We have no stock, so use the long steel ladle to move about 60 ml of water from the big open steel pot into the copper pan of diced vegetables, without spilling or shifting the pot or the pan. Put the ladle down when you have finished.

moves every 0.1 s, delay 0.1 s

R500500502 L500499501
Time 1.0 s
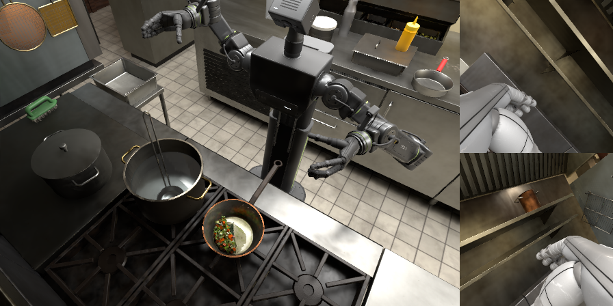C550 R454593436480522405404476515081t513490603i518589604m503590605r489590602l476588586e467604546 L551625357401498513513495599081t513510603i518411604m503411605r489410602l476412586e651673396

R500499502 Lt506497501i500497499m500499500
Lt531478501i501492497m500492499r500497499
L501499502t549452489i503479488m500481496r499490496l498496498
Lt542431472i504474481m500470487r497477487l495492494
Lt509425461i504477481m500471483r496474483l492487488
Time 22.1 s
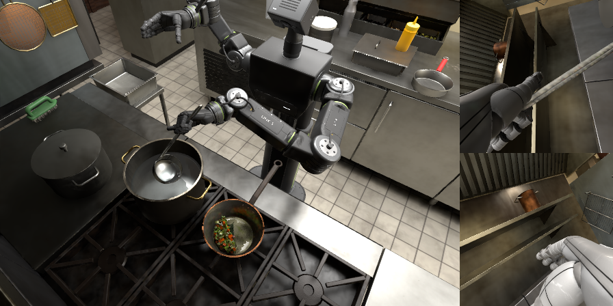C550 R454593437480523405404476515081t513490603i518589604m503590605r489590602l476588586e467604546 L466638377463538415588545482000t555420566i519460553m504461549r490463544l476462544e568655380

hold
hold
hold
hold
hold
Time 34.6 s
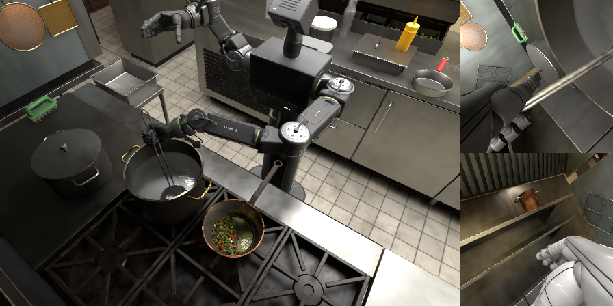C550 R454593437480523405404476515081t513490603i518589604m503590605r489590602l476588586e467604546 L433665393436522426572484433000t554419566i519462551m504463548r490464543l476462544e549653392

hold
hold
hold
hold
hold
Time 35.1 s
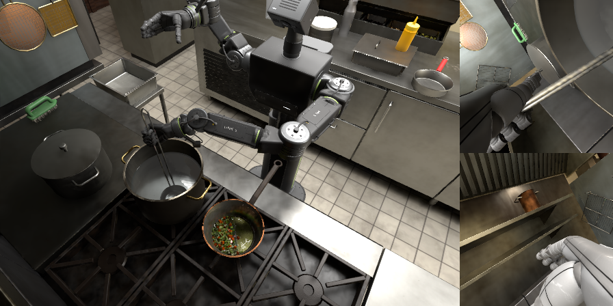C550 R454593437480523405404476515081t513490603i518589604m503590605r489590602l476588586e467604546 L433664393436522426572484433000t554419566i519462551m504463548r490464543l476462544e549653392

hold
hold
hold
hold
hold
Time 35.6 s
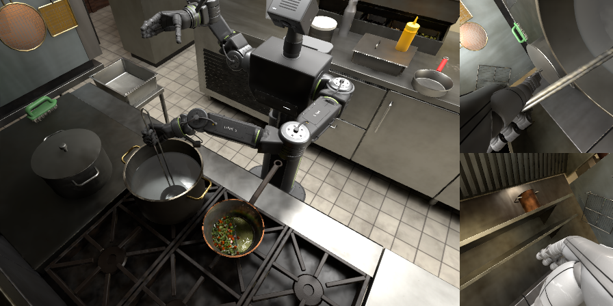C550 R454593437480523405404476515081t513490603i518589604m503590605r489590602l476588586e467604546 L433664393436522426572484433000t554419566i519462551m504463548r490464543l476462544e549653392

hold
hold
hold
hold
hold
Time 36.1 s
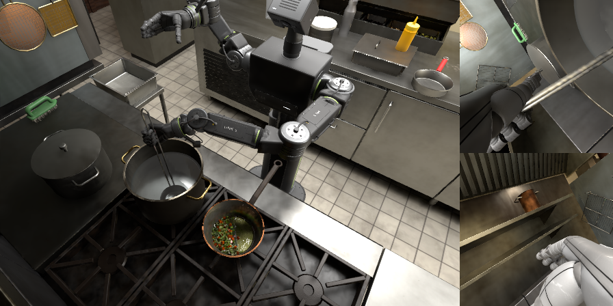C550 R454593437480523405404476515081t513490603i518589604m503590605r489590602l476588586e467604546 L433664393436522426572484433000t554419566i519462551m504463548r490464543l476462544e549653392

hold
hold
hold
hold
hold
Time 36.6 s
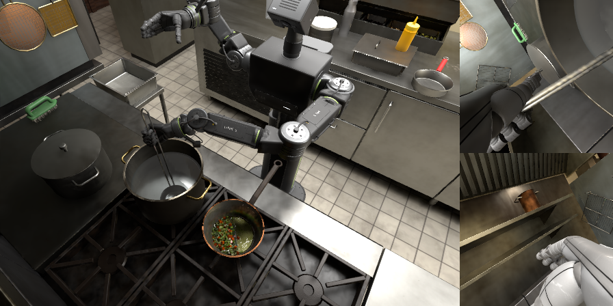C550 R454593437480523405404476515081t513490603i518589604m503590605r489590602l476588586e467604546 L433664393436522426572484433000t554419566i519462551m504463548r490464543l476462544e549653392

hold
hold
hold
hold
hold
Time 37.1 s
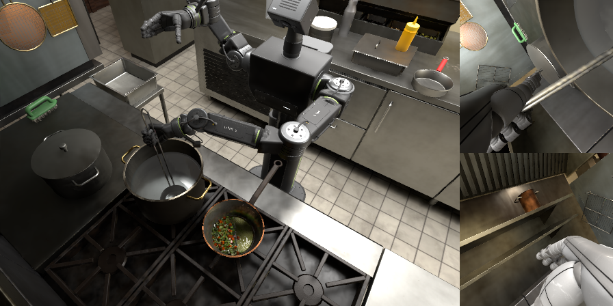C550 R454593437480523405404476515081t513490603i518589604m503590605r489590602l476588586e467604546 L433664393436522426572484433000t554419566i519462551m504463548r490464543l476462544e549653392

hold
hold
hold
hold
hold
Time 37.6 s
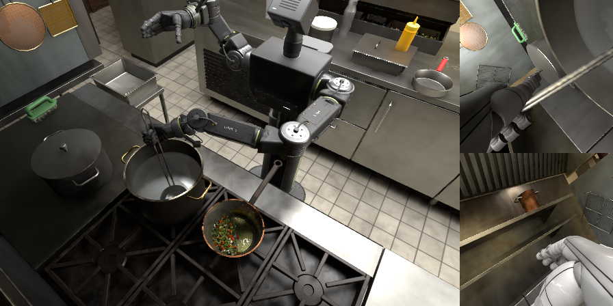C550 R454593437480523405404476515081t513490603i518589604m503590605r489590602l476588586e467604546 L433664393436522426572484433000t554419566i519462551m504463548r490464543l476462544e549653392

hold
hold
hold
hold
hold
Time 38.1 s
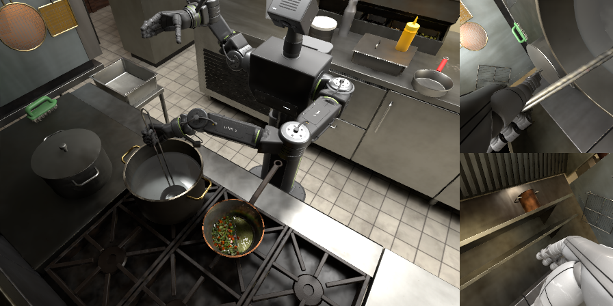C550 R454593437480523405404476515081t513490603i518589604m503590605r489590602l476588586e467604546 L433665393436522426572484433000t554419566i519462551m504463548r490464543l476462544e549653392

hold
hold
hold
hold
hold
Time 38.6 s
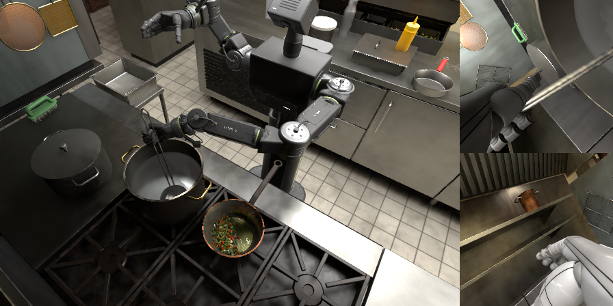C550 R454593437480523405404476515081t513490603i518589604m503590605r489590602l476588586e467604546 L433664393436522426572484433000t554419566i519462551m504463548r490464543l476462544e549653392

hold
hold
hold
hold
hold
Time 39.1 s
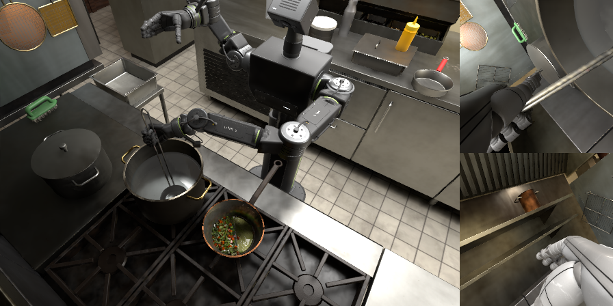C550 R454593437480523405404476515081t513490603i518589604m503590605r489590602l476588586e467604546 L433664393436522426572484433000t554419566i519462551m504463548r490464543l476462544e549653392

hold
hold
hold
hold
hold
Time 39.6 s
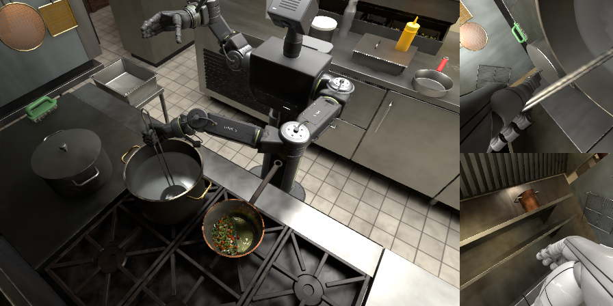C550 R454593437480523405404476515081t513490603i518589604m503590605r489590602l476588586e467604546 L433664393436522426572484433000t554419566i519462551m504463548r490464543l476462544e549653392

hold
hold
hold
hold
hold
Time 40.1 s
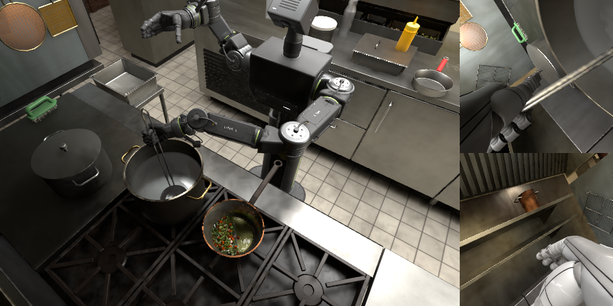C550 R454593437480523405404476515081t513490603i518589604m503590605r489590602l476588586e467604546 L433664393436522426572484433000t554419566i519462551m504463548r490464543l476462544e549653392

hold
hold
hold
hold
hold
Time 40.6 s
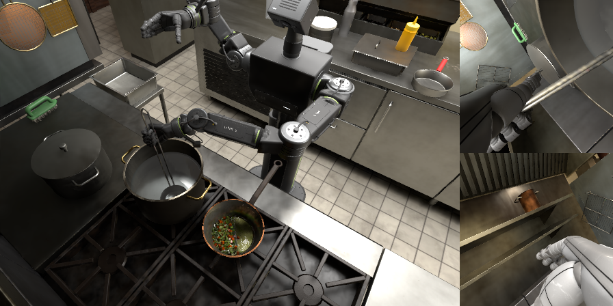C550 R454593437480523405404476515081t513490603i518589604m503590605r489590602l476588586e467604546 L433664393436522426572484433000t554419566i519462551m504463548r490464543l476462544e549653392

hold
hold
hold
hold
hold
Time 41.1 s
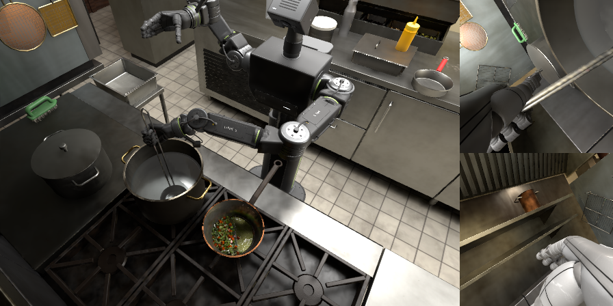C550 R454593437480523405404476515081t513490603i518589604m503590605r489590602l476588586e467604546 L433664393436522426572484433000t554419566i519462551m504463548r490464543l476462544e549653392

hold
hold
hold
hold
hold
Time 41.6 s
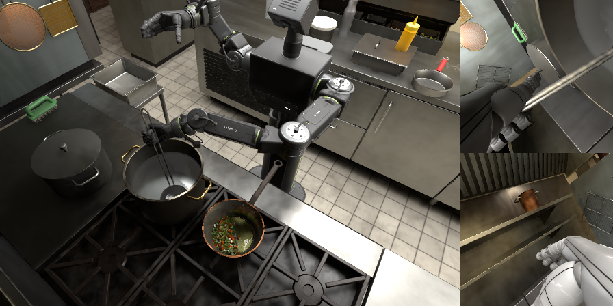C550 R454593437480523405404476515081t513490603i518589604m503590605r489590602l476588586e467604546 L433664393436522426572484433000t554419566i519462551m504463548r490464543l476462544e549653392

hold
hold
hold
hold
hold
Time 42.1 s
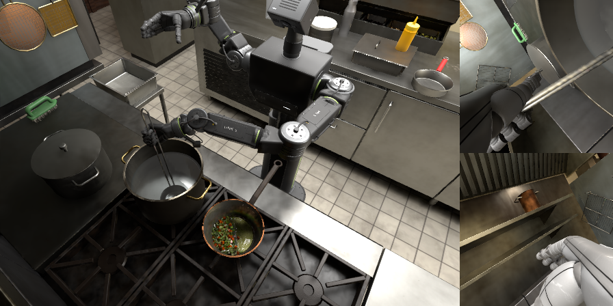C550 R454593437480523405404476515081t513490603i518589604m503590605r489590602l476588586e467604546 L433665393436522426572484433000t554419566i519462551m504463548r490464543l476462544e549653392

L507499501500500501500
L511498501499500503500
L514498501499500504500
L514497501499500504500
L510498501
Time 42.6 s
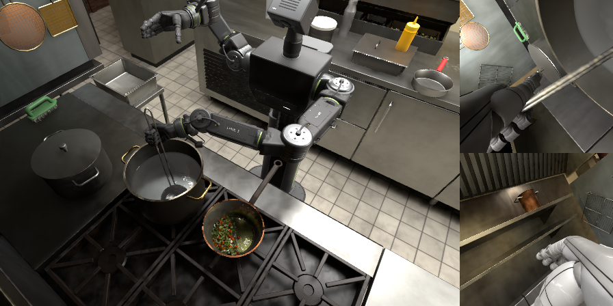C550 R454593437480523405404476515081t513490603i518589604m503590605r489590602l476588586e467604546 L436664393435519426573487433000t554419566i519462551m504463548r490464543l476462544e552656389

L506498501500500502500
L503499501
hold
hold
hold
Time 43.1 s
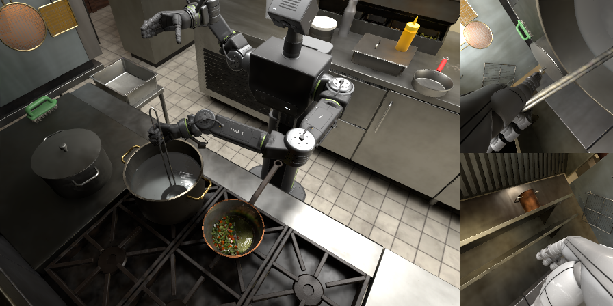C550 R453593437480522405404476515081t513490603i518589604m503590605r489590602l476588586e467604546 L437664393435518426573488433000t554419566i519462551m504463548r490464543l476462544e553657388

hold
hold
L503499500
hold
L503499499
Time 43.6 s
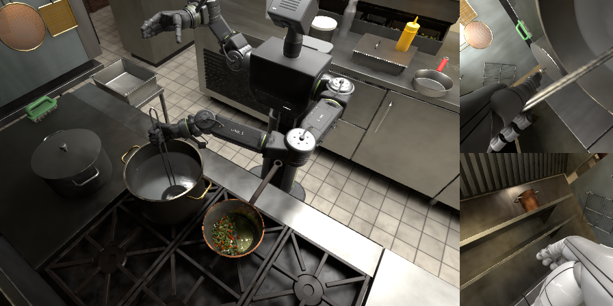C550 R454593437480523405404476515081t513490603i518589604m503590605r489590602l476588586e467604546 L437664393435518426573488433000t554419566i519462551m504463548r490464543l476462544e553657388

hold
hold
L502498501
hold
L502499501i500499498
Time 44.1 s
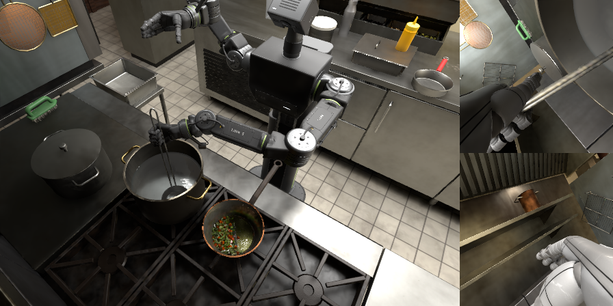C550 R454593437480523405404476515081t513490603i518589604m503590605r489590602l476588586e467604546 L438664393435518426573488433000t554419566i519462551m504463548r490464543l476462544e554657388

Li500500507m500500508r500502509l500501505
Li500490526m500492530r501495529l500495523
Li500475534m500473543r500477542l498484529
Li501474527m499466536r498469535
Li501482512m498475516l498487510
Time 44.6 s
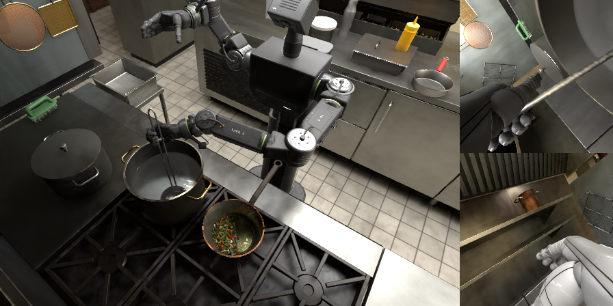C550 R454593437480522405404476515081t513490603i518589604m503590605r489590602l476588586e467604546 L438664393435518426573488433000t554419567i519448581m503450584r490454580l475454570e554657388

Li500490504m501489504l499493503
Lm501495501r500495501l499495502
hold
Ll500498501
hold
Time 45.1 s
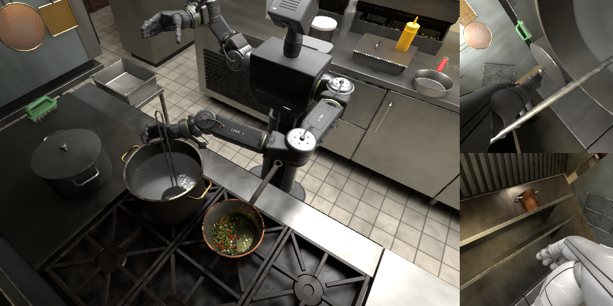C550 R454593437480523405404476515081t513490603i518589604m503590605r489590602l476588586e467604546 L438664393435518426573488433000t554419567i519433589m504430594r489434589l473443576e554657388

hold
hold
L499499505
L495500511
L489501518
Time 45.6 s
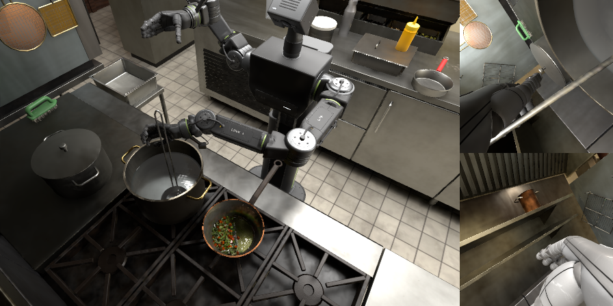C550 R454593437480523405404476515081t513490603i518589604m503590605r489590602l476588586e467604546 L437664394435518426573488433000t554419567i519433589m504429594r489434589l473442577e553657389

L484502524e480498516
L479502531e475491521
L475503536e471490527
L471504538
L469504537
